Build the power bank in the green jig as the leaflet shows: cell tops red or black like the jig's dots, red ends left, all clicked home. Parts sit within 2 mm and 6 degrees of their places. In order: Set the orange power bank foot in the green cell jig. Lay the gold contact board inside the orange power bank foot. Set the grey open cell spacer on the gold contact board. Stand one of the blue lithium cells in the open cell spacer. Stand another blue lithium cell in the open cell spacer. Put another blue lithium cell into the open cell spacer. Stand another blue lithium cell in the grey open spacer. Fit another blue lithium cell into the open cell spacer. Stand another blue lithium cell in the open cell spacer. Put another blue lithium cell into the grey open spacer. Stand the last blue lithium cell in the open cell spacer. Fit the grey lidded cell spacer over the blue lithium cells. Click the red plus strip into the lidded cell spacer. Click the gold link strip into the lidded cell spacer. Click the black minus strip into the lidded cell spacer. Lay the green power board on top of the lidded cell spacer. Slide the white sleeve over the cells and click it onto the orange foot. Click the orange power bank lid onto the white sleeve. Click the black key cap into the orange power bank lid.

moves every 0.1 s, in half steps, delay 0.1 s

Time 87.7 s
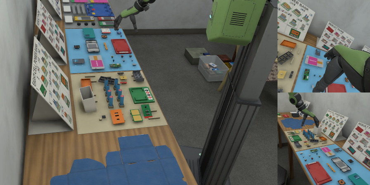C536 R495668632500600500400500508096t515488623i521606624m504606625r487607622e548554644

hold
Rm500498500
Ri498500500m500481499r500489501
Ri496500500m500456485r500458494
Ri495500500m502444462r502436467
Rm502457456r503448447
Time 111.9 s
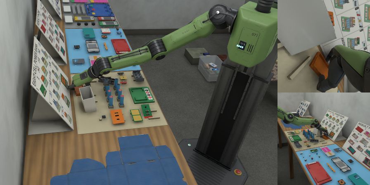C536 R439729565479587545409499459030t516516608i516578608m506543571r490541563e537669581

R501472502504500502500m500500497
R500474500m500500497r500500497
hold
R502498499m500500497r500501497
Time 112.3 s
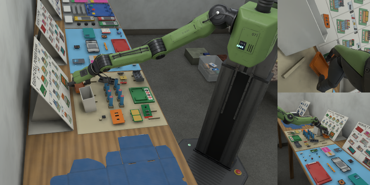C536 R439724565478586547409499459030t516516608i516578608m506543568r490541560e537669583

hold
hold
R503488500502502499500m500501498r499501498
R506476501
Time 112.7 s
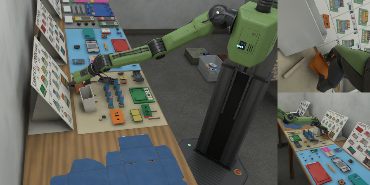C536 R439723565479585547409500459030t516516608i516578608m506543565r490542557e537669583

R516466505504506499500
R529462511506508501500
R543458517507510502500
R559460520505512504500
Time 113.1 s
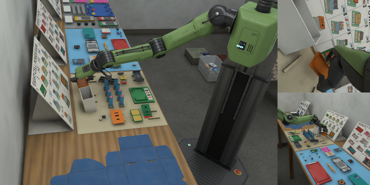C536 R443717566480584550407501463030t516516608i516578608m506544563r489542556e538670588

R570464524506512505500
R579468527506512508500
R585472531505512509500
R589478533505512509500
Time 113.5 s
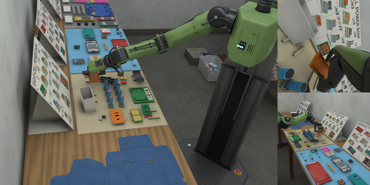C536 R460708572481580556404497472030t516516608i516578608m506544563r489542556e543672604

R591482533505512506500
R591486533505510506500
R591490533503510508500
R593492532501510507500
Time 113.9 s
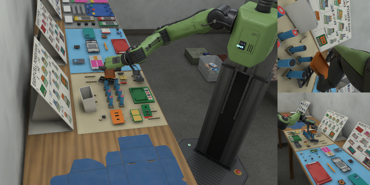C536 R480704579480577560403491478030t516516608i516578608m506544563r489542556e547667620

R593498532499510506500
R591502533500510503500
R591508533498510501500
R590514534494510499500
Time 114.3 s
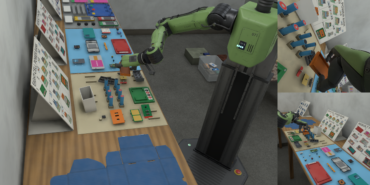C536 R500704586480577561402487485030t516516608i516578608m506544563r489542556e549659632

R583524532492510496500
R573534529489508493500
R552540521489506493500
R529540511491506492500
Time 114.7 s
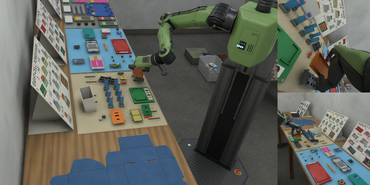C536 R517710593485581557401488491030t516516608i516578608m506544563r489542556e553654639

R512528503495504494500
hold
hold
hold
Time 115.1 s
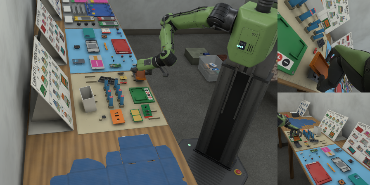C536 R520714594489583555401491494030t516516608i516578608m506544563r489542556e556656641

B500500501
Rt499508498m500501499r500501500 B500500510
B500500527
R500500497 B500500545
B500500557
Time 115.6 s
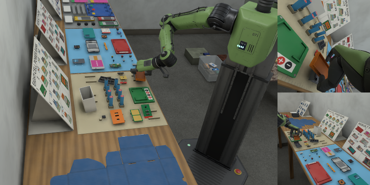C536 R520714591488583554401491492031t515516608i516578608m506545563r489543556e554656637

B500500561
B500500557
B500500546
B500500530
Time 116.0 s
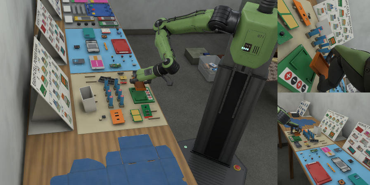C536 R518714566478583551404491473031t515516608i516578609m506545562r489543556e544656619

hold
R500500503
hold
hold
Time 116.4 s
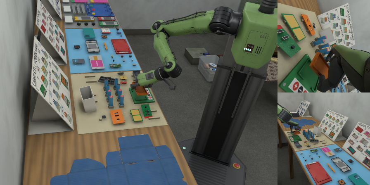C536 R519714559475583550406491468031t515516608i516578609m506545562r489543556e542656614

hold
hold
R500498500
R500490500e500490500
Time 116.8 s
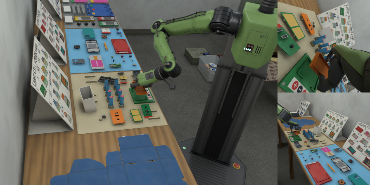C536 R519714559475583550406491468031t515516608i516578609m506545562r489543556e542656614

R500478500e500478500
R500472500e500472500
R500478500e500478500
hold
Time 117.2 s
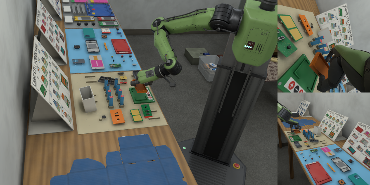C536 R518710559475583550406491468031t515516608i516578609m506545562r489543556e542652614

hold
hold
hold
R502512503499502498500
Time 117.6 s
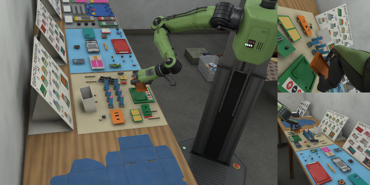C536 R518709559475583550406491468031t515516608i516578609m506545562r489543556e542651614

R503526510496504495500
R504538515495504494500t501508499
R503546518495504494500
R504542515497504492500
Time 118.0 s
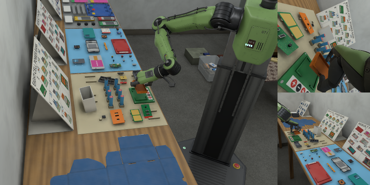C536 R519713561478584549405493470031t515516608i516578609m506545562r489543556e544652616

R503530510496504495500
hold
R501504502
hold
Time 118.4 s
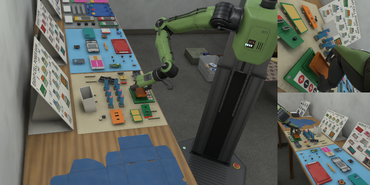C536 R520721563483587547404496473031t515516608i516578609m506545562r489543556e546654617

hold
R502504499499500498500
R502510499
R500514500498500497500
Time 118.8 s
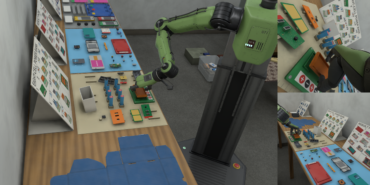C536 R520722563484587546404497473031t515516608i516578609m506545562r489543556e546654618

R500516500
R500514500500500497500
R500512500500500497500
R499510498
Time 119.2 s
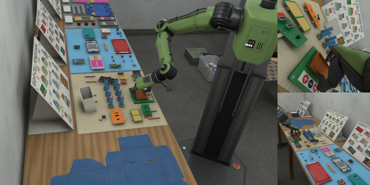C536 R520725564486588546404498473031t515516608i516578609m506545562r489543556e548656618

R499508498
hold
R502504499500500500500
hold
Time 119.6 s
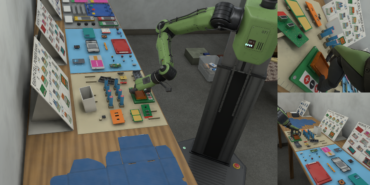C536 R520726563487588546404499473031t515516608i516578609m506545562r489543556e549657618

hold
R500498500
R500492500501498502500t503508498i501492498
R500478500502498503500
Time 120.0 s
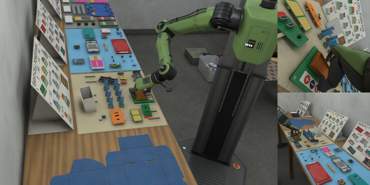C536 R520726563486588546404499473031t515516608i516578609m506545562r489543556e549657618

R503470500502500506500
R503478500501500504500
Rt500507498i501493498
Rt500506498i501495498
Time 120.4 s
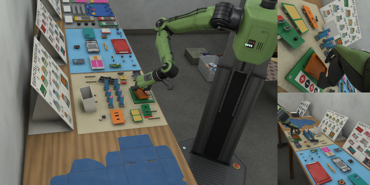C536 R520722563483587547404496473020t517523606i517571607m506545562r489543556e546654618

Rt499499500i500497501m500498512r501497510
Rt500500501i500497502
Rt500500501
Rt501503501i501496501r500500503
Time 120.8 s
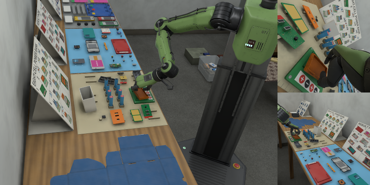C536 R520722563483587547404496473014t517526606i517566607m506543573r490540564e546654618

Rt501504500i501495500
Rt501504500i501495500
Rt500504500i500495500
Rt500503500i500495500
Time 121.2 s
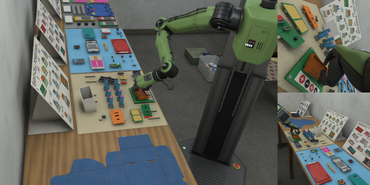C536 R520722563483587547404496473007t518530606i518561608m506543574r490540566e546654618

Rt500503500i500495500
Rt500503500i501495500
Rt500503500i501495500
Rt500503500i501495500
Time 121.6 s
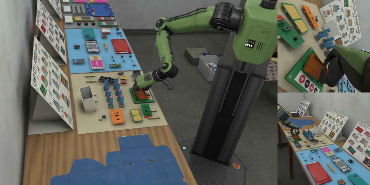C536 R520722563483587547404496473000t518534606i519555608m506543574r490540566e546654618

Rt500504500
R500498500t500504500
R500488500t500504500e500488500
R500474500t500504500e500474500
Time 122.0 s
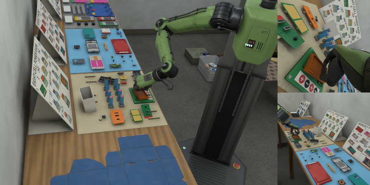C536 R520721563483587547404496473000t518538607i520551608m506543574r490540566e546654618

R500460500t500505500e500462500
R500456500t500502498i500497498e500456500
R500464500t500502498m500500497r500500498e500464500
R500482500r500500497e500480500
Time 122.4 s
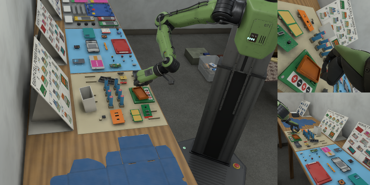C536 R520713563483587547404496473000t517540607i519552608m506543574r490540566e546646618

Rm500500497
Rm500500497r500500497
Rm500500497r500501498
Rr500501498
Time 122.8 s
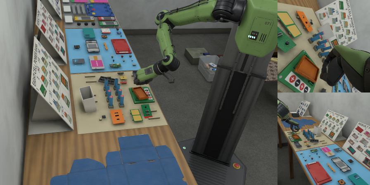C536 R520712563484587547404497473000t517540606i519551608m506544570r490540562e546644618

hold
R500504500497498500500t500499500i500502500
R500510500492494499500t499488503i498514502m500500502r500499503
R503518500486490495500t498480503i496525502r500499505
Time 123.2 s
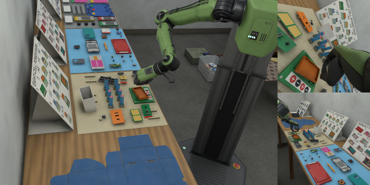C536 R520712563483588545404496471000t517539607i519552608m506543569r490541561e546643618

R504524499482486493500t498477502i497525501m500500502
R503526500480486490500t499485500m500500504
R502526499480488488500t500492499
R503524498486490488500
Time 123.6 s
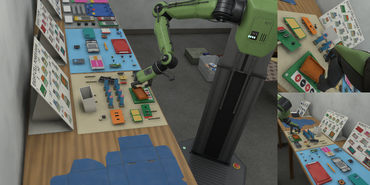C536 R520718563485594531407497463030t515516609i516578609m506543572r490540566e541633619

R502518499490492490500
R503510500492496493500
hold
hold
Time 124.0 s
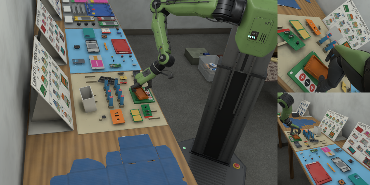C536 R521721562490597524409501459032t516514608i516579609m506543574r490540566e537626617

R500508500503500500500
R500516500
R500516500502500499500
R500512500
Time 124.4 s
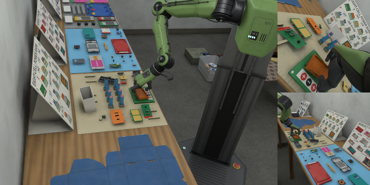C536 R521723562490596525409502459032t516514608i516579609m506543574r490540566e540630620

R502508499
R500504497499498498500
hold
R500500500500500500500
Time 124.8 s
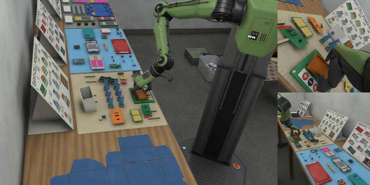C536 R521725562491596525409502458032t516514608i516579609m506543574r490540566e543633621

R500500500
Rt501505498i501495498
hold
hold
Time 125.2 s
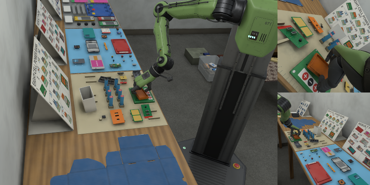C536 R521725562491596525409502458029t516516608i516577608m506543574r490540566e543633621

Rt500501501i500499500
Rt499503500i500496499m500500498r500500498
Rt499504500i500495499m500500497r500500497
Rt500506498i501494498m500500497
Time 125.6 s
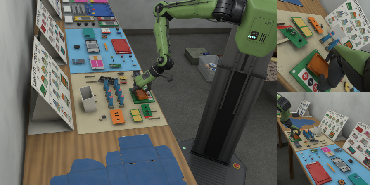C536 R521725562491596525409502458029t516517608i516577608m506543573r490540565e543633621

Rt501507498i501493498m500500497r500500497
R500498500m500500497r500500497
R500494500497500500500t501507498i501492497m500500497
R498492501496504501500t500509498i501491497m500500497r500500497
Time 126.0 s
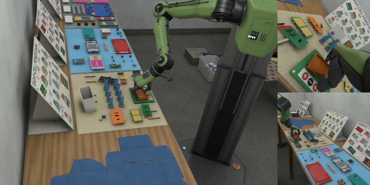C536 R521725562491596525409502458028t516517607i516577608m507544569r490540561e542633621

R496494501499514506500i501490497m500500497r500501498
R495496504501520507500t500510497m500500497r500501498
R495496504501522507500i502489497m500500497r500501498
R497498502499518506500
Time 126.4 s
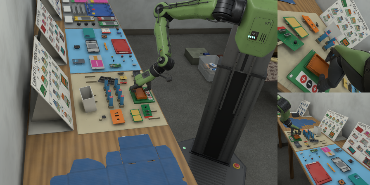C536 R520724563490596525405499468028t516518607i516577608m507544565r490541558e543634621

hold
Rt500510497m500501499r500501499
R500498500
R500498500
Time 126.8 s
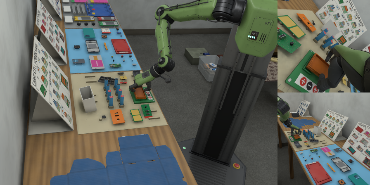C536 R519723563491596525403497474028t517518607i517577608m507544564r490542557e545638621

hold
R500502500496500498500
R501506504488500494500
R501510504487500493500
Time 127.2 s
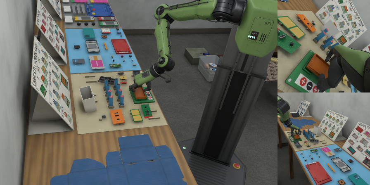C536 R519724563491597522403497474028t517518607i517577608m507545563r490543556e545637621

R501512502
R500510500
R500510500
R500508500
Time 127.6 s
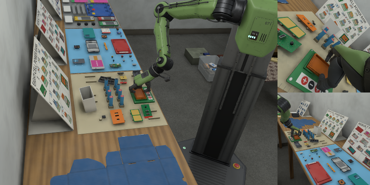C536 R520726563494598518403499474028t517518607i517577608m507545563r490543556e543634621

R500504500499500498500
hold
hold
hold
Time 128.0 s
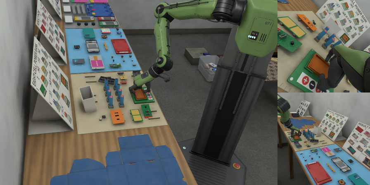C536 R520726563495598517403499474028t516518607i517577608m507545563r490543556e544635622

R500500500
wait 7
Rt500507498i501492497
Rt500502500i500497500
Rt500499500i500501501
Rt500498501i500502504
hold
hold
R500498500t500499500
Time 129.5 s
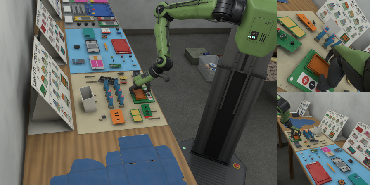C536 R520727563495598518403499474031t516516608i516579612m507545563r490543556e544635622

R500490500
R499484496500500503500
R498478478498498504500t499498502i499499498m500499504r500499503
R498476456496498505500t500502499i500497496m500499511r500498510
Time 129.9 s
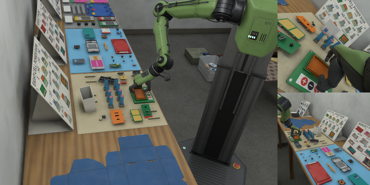C536 R519724563493598517403498474031t516516608i516579612m507545563r490543556e542633621

R497480431491498505500t500502500i499500500r500498509
R496486417488500501500t500506498i500497500m500500504r500499504
R496490410487500500500t500499500i500501499m500500502r500500502
R494492408487500500500t500502500i501496497m500500499r500500499
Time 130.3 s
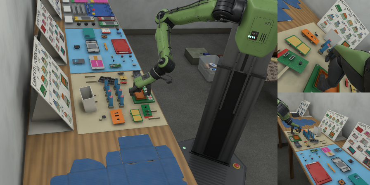C536 R519721547491599510404494474027t516519607i516577611m507543573r490540565e546643618

R493496409490500497500t500498499i500500497m500500502r500500501
R494500411492500496500t500503498i500499500m500500501
R495502418491500495500t500499499i500501500
R495506428494500495500
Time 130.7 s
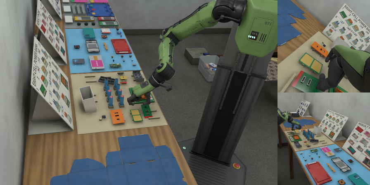C536 R518720527493600503404494474026t516519606i516576608m507543574r490540565e555662607

R495512445495500494500
R497514464
R499508483499500498500
hold
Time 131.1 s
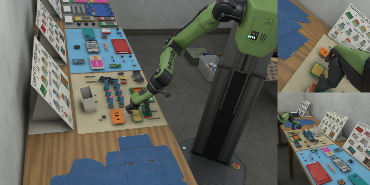C536 R517723516497600501403498474027t516517606i516576608m507543574r490540566e559671596

hold
hold
R500514500502502499500t500499500i500502499
R500526500505502496500
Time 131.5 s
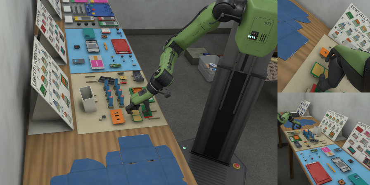C536 R517723516497600501403498474027t516517606i516576608m507543574r490540566e560671595

R500526500502500496500
R500520500496500498500
R498514501t500499500
R498510501497498500500
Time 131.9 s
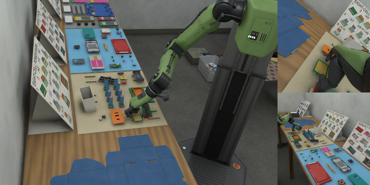C536 R517729516500600501403500475029t516517607i516578607m507543574r490540566e562673594

R500506500
hold
hold
Rt500504500i500496501
Rt500505500i500495501
